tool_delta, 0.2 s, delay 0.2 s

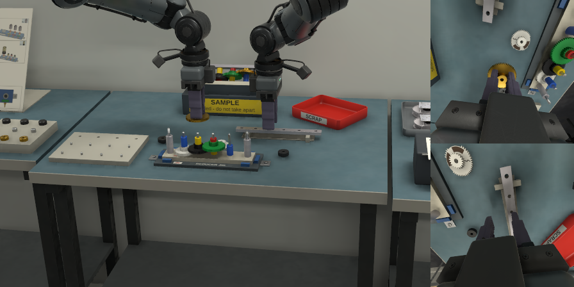R 105 641 1631, 0 100 0, 21 0 98, 37. L -70 613 1644, 0 100 1, -21 1 -98, 19. Base. Camera 693, -2 39 92, 100 4 0

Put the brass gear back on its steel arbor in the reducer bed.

R483521507500500500500 L560568478499500500481 B500500500
